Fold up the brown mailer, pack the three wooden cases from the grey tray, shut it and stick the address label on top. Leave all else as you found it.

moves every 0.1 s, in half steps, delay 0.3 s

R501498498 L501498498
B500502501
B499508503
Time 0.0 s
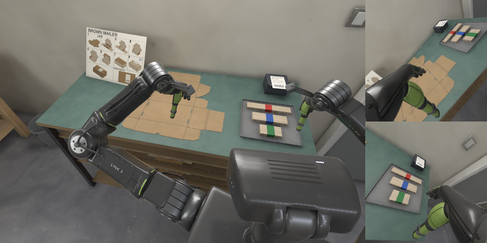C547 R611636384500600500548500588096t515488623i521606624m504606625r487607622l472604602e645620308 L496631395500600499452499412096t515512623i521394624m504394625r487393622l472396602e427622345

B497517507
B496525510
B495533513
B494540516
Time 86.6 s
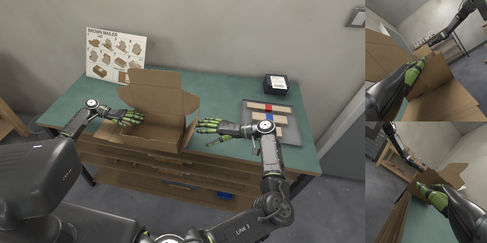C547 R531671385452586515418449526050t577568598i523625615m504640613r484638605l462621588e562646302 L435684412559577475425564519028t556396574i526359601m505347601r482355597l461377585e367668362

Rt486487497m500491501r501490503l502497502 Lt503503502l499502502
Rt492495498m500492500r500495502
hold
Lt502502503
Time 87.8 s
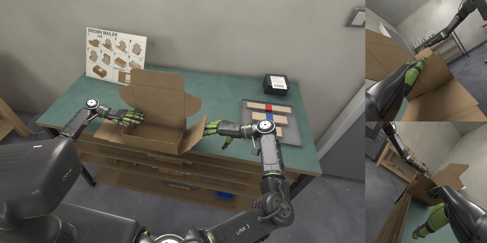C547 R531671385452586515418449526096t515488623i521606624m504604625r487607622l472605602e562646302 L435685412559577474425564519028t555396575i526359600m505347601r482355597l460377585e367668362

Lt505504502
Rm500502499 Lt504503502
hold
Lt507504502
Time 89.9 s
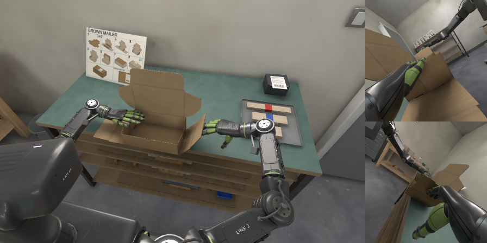C547 R529669386452586515418449526096t515488623i521606624m504605625r487607622l472605602e561646302 L435685412559577474425563519028t552396575i526359600m505347601r482355597l460377585e367668362

R442478520
R437490517m499501500e492496516 Lt501501501
R435496516i499501500e492496516
R435506516499500497500 Lt502501500l500503503
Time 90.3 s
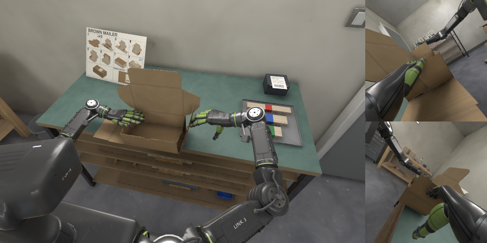C547 R517660391452587513416450524096t515488623i522605624m505607625r487607622l472605602e558643309 L434685412559577475425564520027t549395576i526359600m505347601r482355597l460377584e367668362

R438520515498500490500
R449532512495500479500
R460538508492500471500m500504500 Lt503501501l500503504
R472534506491500466500
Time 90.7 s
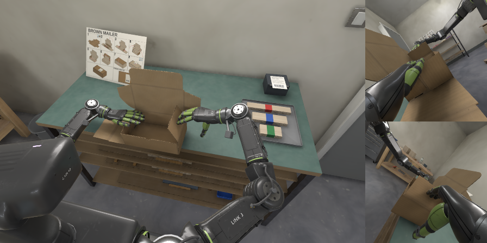C547 R504662394455588512415453524096t515488623i521605624m504604625r487607622l472605602e556643313 L435685412559577475425563520027t548395575i526359600m505347601r482355597l460378585e367668362

R485528503489500465500m500502500
R495524502488500462500e483464527 Lt502501500l500502503
R497522501488500462500
R500518500490500463500
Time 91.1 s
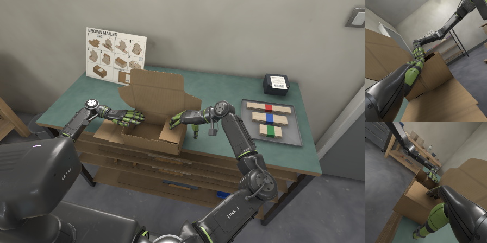C547 R498669395474596508407473526096t515488623i521605624m504608625r487607622l472605602e553641317 L435685412559577475425564520027t549395575i526359600m505347601r482355597l460378585e367668362

R503518499489500465500i501501500 Ll499502502
R505516498489502465500m501499500 Lt502500500l499502502
R511514501490504463500m501498500
R508508502492502471500 Lt502501501l499503503
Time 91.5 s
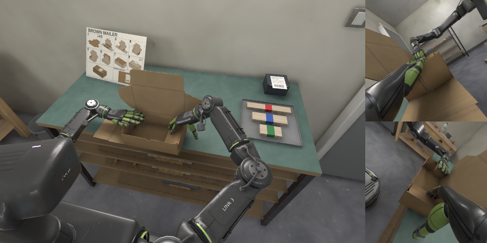C547 R499674395504600499404504527096t515488623i521606624m504608625r487607622l472605602e548633323 L434685412559577475426564520027t549395574i526359600m505347601r482355597l460376584e366668362

Ri500499500 Ll499504504
R503500499m499498500
R503500499m499498500 Li500500499
Ri499499501m499497501 Ll500503503
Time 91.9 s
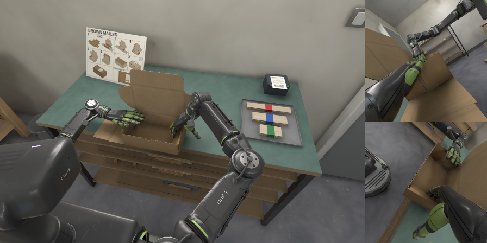C547 R501676395523597493407524528096t515488623i522607624m505608625r487607622l472605602e544629327 L434685412559577475425564520026t549394574i526359600m505347601r482355597l460377585e366668362

hold
Lt502502502i501496495l500503503
Rm499497501 Ll499502503
Ri500499500
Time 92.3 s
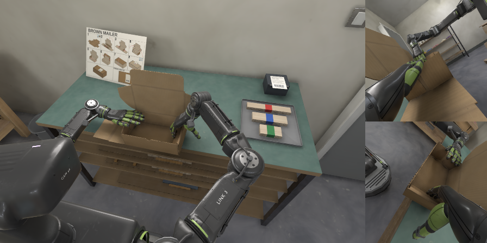C547 R501676395523597493407524528096t515488623i521607624m505607625r487607622l472605602e544629327 L434685412559577475425564520025t549394574i526361602m505347601r482355597l460379586e366668362

Rt500511502i500491502m499498501r500494500l500496503
R499502502500500500500t500518501i500484501m499499500r500488500l501491505 Li500497496l499501502
R495504504499498502500t500516501i500497501 Lt502501501
R494504503501498503500t500512500m500501500r500489500l501490504 Ll499501502
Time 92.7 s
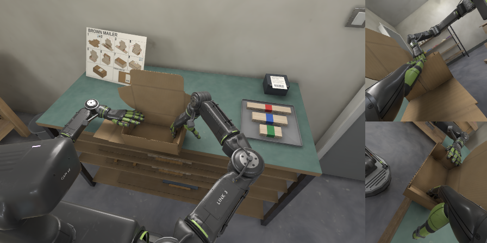C547 R501676395523597493407524528096t515489623i521604624m504607625r487606622l472604602e544629327 L434685412559577475425564520026t549395574i527359601m505347601r482355597l460378586e366668362

R495502502501498503500t500513500r500495500l500489503 Ll499502502
R496502500501500503500t500514500r500501500 Ll499503503
R496502500501500503500t500507500i500495501m500497500r500502500l499506498 Ll499503504
R496502500501500503500t500506500i500492501m500494500r500499500 Ll499504504
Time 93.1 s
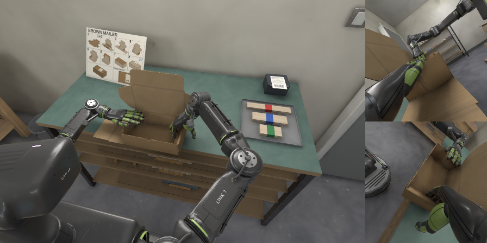C547 R500677396521598494406522526080t515509624i521601625m504607626r487595622l473591608e543630328 L434684412559577476426564521027t549395575i526359601m505347601r482355597l460376583e366668362

R496502500500500504500i500492501r500499500l500507498 Ll499503502
R496502500502500505500r500499500 Lt502500500l499502502
R497500501t500503499i500495500m500498500r500499500l501499501 Lt502501501l499502501
R496500500501500503500m500498500 Ll499503503
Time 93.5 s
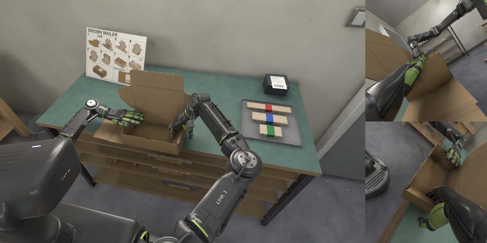C547 R498678396518598494405519526066t515519624i521596626m504602626r487595621l472596607e544631328 L434685412559577475426564520026t549394574i526359601m505347601r482355597l460378586e366668362

R496502500501500503500m500498500l500498501 Lt502502501l499503503
R496502500501500503500t500501500i500497500m500498500r500499500 Ll500503503
R496502500501500503500t500502500i500497500m500498500r500499500l499500500
R495502502501500503500i500497500m500498500r500499500l500499500 Lt503501502
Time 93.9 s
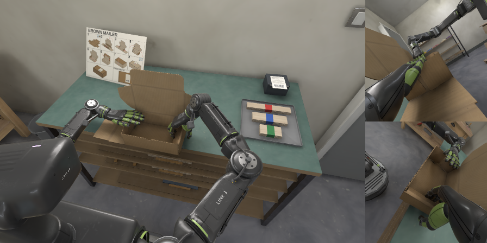C547 R497678397516599495405516527060t515521623i521593626m504599626r487595621l473593608e544632328 L434685412559577475425564520026t548394574i526359601m505347601r482355597l460378586e366668362

R495500502501500503500t500502500i500497500m500498500r500499500e500496500 Lt504502502
R496500500503500504500t500502500i500497500m500498500r500499500l500499501 Lt503501502
R496500500503500504500m500498500r500499500l500499501 Lt502502501l499501502
R496502500501500503500t500502500i500497500m500498500r500499500
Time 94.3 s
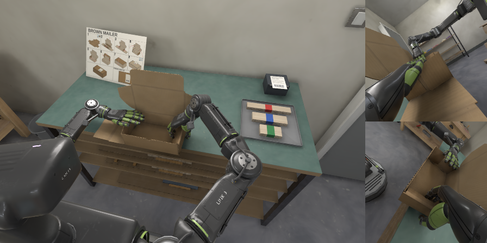C547 R496679397514599496405514527056t515523624i521591626m504598626r487594621l472592608e544632328 L434685412559577475425564520026t549394574i526359601m505347601r482355597l461379587e366668362

R493502501501500503500m500498500r500499500l500498501 Lt502502501
R493502501501500503500t500502500i500497500m500498500r500499500 Lt502501502l499501502
R495500502501500503500t500502500m500498500r500499500l500499500 Lt501501502
R496500500501500503500i500498500r500499500l500498500
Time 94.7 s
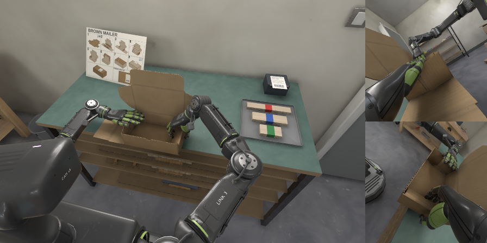C547 R495679397511599497404511527051t515525624i521588626m504595626r488593621l472590609e544633327 L434685412559577475425564520026t548394574i526359601m505347601r482355597l460378586e366668362

R497502501501500503500t501505499i500497500m500498500r500498500 Lt501501500l499502502
R503504508500498504500t501507499m500498500 Lt504501500l499503503
R507506513502496505500t501508498i500496500m500498500r500498500 Ll499503504
R507502508502498505500t500509498i500496500m500498500r500498500l500499500 Lt503501500
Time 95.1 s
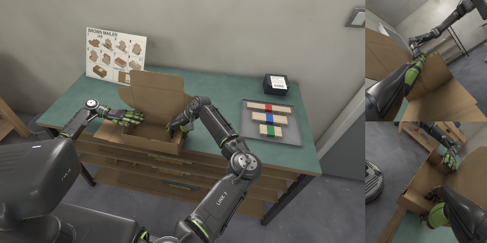C547 R494679398509600498404509527050t515525624i521586625m504593626r488591621l472588609e544633327 L434685412559577476426564520026t548394575i526359601m505347601r482355597l460376583e366668362

R505498503502500505500t499509498i499495500m500497500r500498500 Lt502501500l499503503
R504498500502500505500t499509498i499494500r500498500l500498500 Lt501501501l499502502
R505498498t499510498i500493500m500497500r500498500 Lt500501501l499502502
R505496498503500504500t499511497i500492499m500497499r500498500l500498500
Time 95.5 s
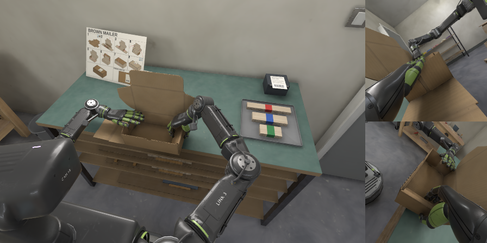C547 R495680399505600498403505526044t517529623i521585625m504590626r488589621l472587609e544635328 L434685412559577476426564521026t550394574i526359600m505347601r482355597l460377585e366668362

R505496498502500505500t499511497i500492499m500496499r500497500l500498500 Lt500501502l499503502
R505498498t499512496i500492499m500496499l500498500
R504498497501500503500t500512496i500492499m500496500r500497500l500498500 Lt500501502
Rt500512496i500491499m500496500r500497500l500497500 Ll499503503
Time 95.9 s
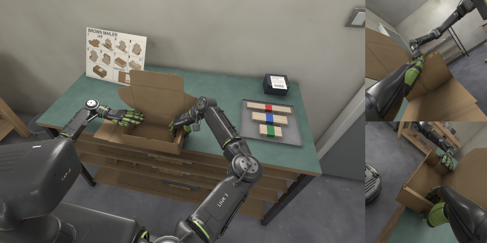C547 R497680399501600500403501526034t516534622i521580625m504586625r488587621l472585609e545636326 L434685412559577475425564520026t548394574i526359600m505347601r482355597l460377585e366668362

Rt500512496i500491499r500497500 Lt501501502l499502502
Rt500513496i500492499m500497500r500497500l500498500
R497498501t500515495i500491499m500497500r500497500l500498500
Rt501516495i500490499m500497500r500497500l500498500 Lt503502502
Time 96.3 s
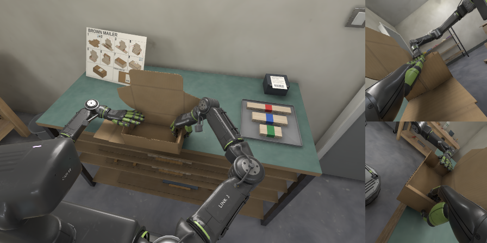C547 R498680399500600500403500526026t516538621i521576625m504582625r488583621l472582609e546636326 L434685412559577475425564520026t547394574i526359600m505347601r482355597l460379586e366668362

Rt501517494i500488498m500497500r500497500l500498500 Ll499501501
Rt501518493i499486498m500497500r500496500l500498500 Lt504503502
Rt501520492i499485497m500496499l500497500 Lt504503502l499500501
R492498498t501516494i499488498m500497499l500498500 Lt505503502
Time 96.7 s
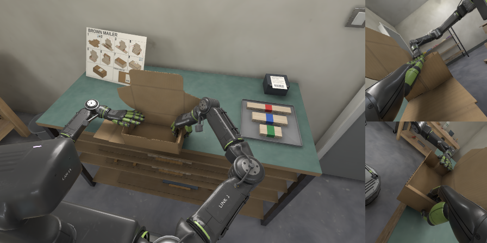C547 R498680399500600500403500526023t516539622i521576625m504578625r488579621l472579609e546636326 L434685412559577475425563520026t549394574i526359600m505347601r482355597l460379586e366668362

R480496494498502490500t500505498i500497499m500499500r500501500l500501500 Lt504502502
R471496491496502482500t500499500i501502500m500503501r500503500l500503500
R471494494496502487500t501499499i501504500m500505500r500504500l500504500
Rt501504499i501502501m500501500r500499500l500499500 Lt504503501
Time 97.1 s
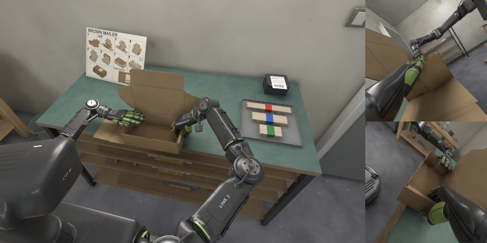C547 R498680399501600500404501526022t515538623i521575625m504577624r488577621l472577609e546636326 L434685412559577475425564519027t550395575i526359600m505347601r482355597l460377584e366668362

Rt501506498i500502500m500500499r500499500l500499500 Lt505503501
R496498500500498500500t500498500i499500500m500496501r500495500l500494500
R499500506501496503500m500496501r500495500l500494500 Lt506503501l499502503
R505504512502496505500m500500501 Lt505502501
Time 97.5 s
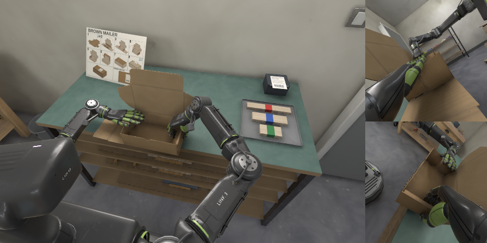C547 R494680398508600498404509528034t515529624i522578626m504579624r488579621l472579609e544634327 L434685412559577475425564520027t550395575i526359600m505347601r482355597l460377584e366668362

R510502507502498505500t501517495i500492499m500499499r500498500l501501500
Rt503533487i500483497m500495498r500497499 Ll500502503
R507498499501500503500t505542479i500477494m500489497r500494499 Lt502501501
R503496499502500505500t505536481l500501500 Lt500501501l500503504
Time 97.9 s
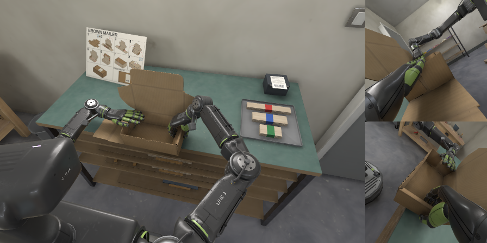C547 R495680399506600499403506525036t515527624i521578625m504578625r488575622l472573609e543635328 L434684412559577475425564520028t552395574i526359600m505347601r482355597l459375583e366668362

R501496498502500505500t504534482i499479494m500492498r500495499l500498500 Ll500504505
R501496498502500505500i499478494m500491498r500494499 Lt500501501
R499496497t504531484r500494499l500497500 Lt500501501l500504505
R498498499501500503500t504530484i499480494m500492498r500495499l500497500 Ll500504504
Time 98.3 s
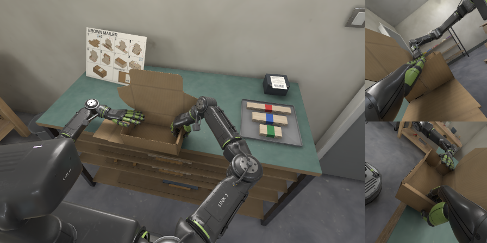C547 R497680399502600499403502526017t516539621i521571624m504572624r488572621l473575609e545636326 L435684412559577475426564520027t551395574i526359600m505347601r482355597l460376583e366668362

Rt503525486i499483494r500497500l500496500
Rt503526486i499482494m500494499r500497500l500496500 Lt503501501l499504504
R493496501 Lt502500501
Ri500481493m501494498r500496499l500498500 Lt503501500
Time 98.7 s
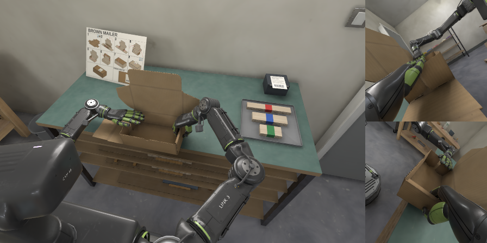C547 R498680399500600500403500526004t516546619i521565624m504566623r488567620l473572609e546637326 L435684412559577476426564520027t549395574i526359600m505347601r482355597l461377585e366668362

Rt504528485i500480493m501493498l500498500 Lt501500500
Rt504528484l500498500 Lt499500500l499502501
Rm500493497r501496499 Ll499502501
Lt500501500l498502500
R493498501 Ll498501499
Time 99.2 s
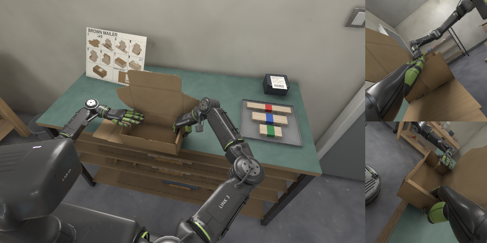C547 R498680399500600500403500526004t516546621i522564624m504565623r487566621l473568609e546637326 L435684412559577476426564521027t551395574i526359600m505347601r482355597l461378587e366668362

R493504501 Lt501501500l498500498
R493512501 L500516496l498500497
L499486497t505501501l498499497
L503454495493498505500t504501501l498499497
Rt502527484i498480492m500492497r500496499 L516440481497488510500l500499498
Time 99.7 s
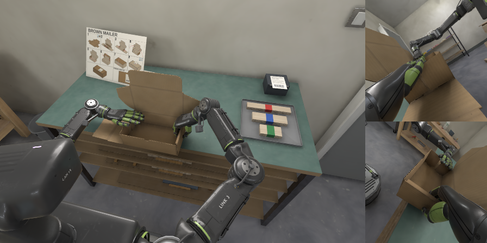C547 R498681399500600500403500526003t516546621i522564624m504565623r488565621l473567609e546637326 L435684412559577476425563521027t548394574i526359600m505347601r482355597l460377585e366668362

L528452463501476516500t502500500l501501502
L534464452500472518500t503501500i500500499l502501503
L537464451500470518500l501500502e450492483
R499506497 L540464453501470519500
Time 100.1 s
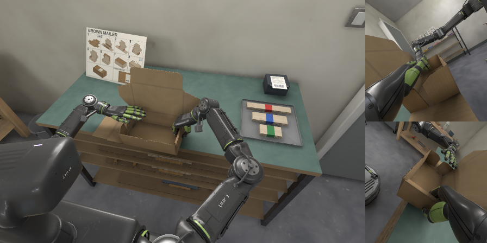C547 R497681400499600500403499526003t516546621i522564624m504565623r488565621l473567609e546637326 L437676409555580478420559514028t552395574i526359600m505347601r482355597l459377583e363667361

L541464451501470519500i501496495
Rt503526485r500495498 L541464451501470519500
L539464451501470519500
L541466451501472519500
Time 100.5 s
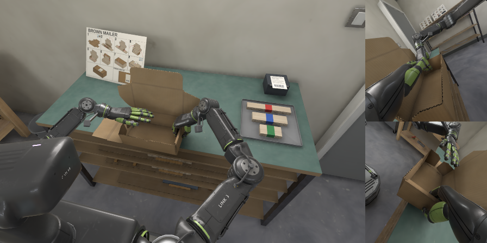C547 R497681399499600500403499526003t516546621i522564624m504565623r488565621l473567609e546637326 L445670400545589490411545495027t555396574i526361603m505347601r482355597l460377585e352666357

L541466451501472519500i500497496
L541466451501470519500
Rt502526486m501492496 L541468451499470520500
L543468452499470520500
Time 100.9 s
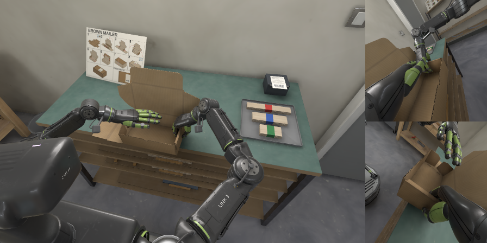C547 R497681399499600500403499526003t516546621i522564624m504565623r488565620l473567609e546637326 L454663390532595500408531474028t555396574i527359601m505347601r482355597l460377585e351659360

L538470457501472519500
L524478472502480513500
L508490489
hold
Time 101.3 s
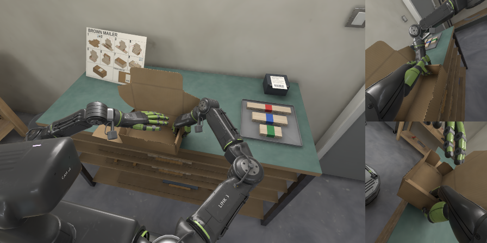C547 R497681399499600500403499526003t516546621i522564624m505565623r488565620l473567609e546637326 L463656379514599507414516451028t555396574i526359601m505347601r482355597l460377585e366647369

hold
Rt502525486m500491496
hold
L499498497
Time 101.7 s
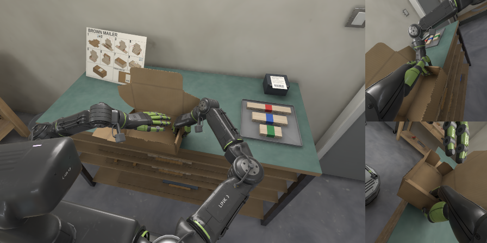C547 R497681399499600500403499526003t516546621i522564624m505565623r488565620l473567609e546637326 L464655378512599508416514448028t555396574i526359601m505347601r482355597l460377585e369646370

L500498496
hold
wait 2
Lt502501501i500498498m500500501l500499498
Lt517516510i499505506m500505506r501501502
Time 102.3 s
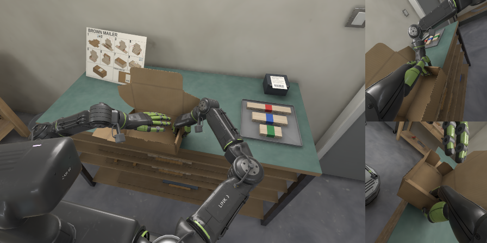C547 R497681399499600500403499526003t516546621i522564624m504565623r488565620l473567609e546637326 L464655378512599508415514448028t555396574i526359601m505347601r482355597l460377585e369646370

Lt522544528i497518516m499518515r502509510l502501502
Rt502525487r501494498 Lt504573543i495530521m499532519r503517515l505507508
Lt463590542i496524516m499533516r504530520l508510511
Lt442577524i497518509m500525509r503528515l509513512
Lt455543508i499507503m500517504
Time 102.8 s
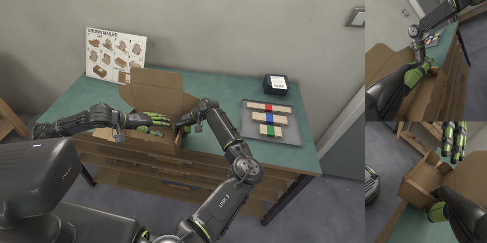C547 R497681399499600500403499526003t516546621i522564624m504565623r488565620l473567609e546637326 L464655378512599508415514448049t577434600i524376615m504364616r484363606l462379588e369646370

Lt478522497r501509503
Lt489509497r501504501l501503503
L515500497496500503500l501503502
Rt502525486m500490495 L551504493493498510500
